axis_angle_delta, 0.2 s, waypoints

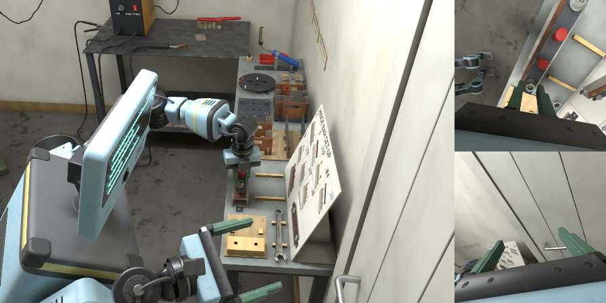R 413 -342 1260, 99 8 -7, 5 -96 -29, 110. L 591 197 916, 0 0 -100, 99 -15 0, 26. Base. Camera 212 -747 1827, 26 75 -61, 95 -32 1

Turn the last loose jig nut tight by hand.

right position: 0.0 0.0 0.0
left position: 0.0 0.0 -0.2; rotation: 0.03 0.06 -1.00 0.5; gripper: 1.6
base: 0.0 0.0 0.0
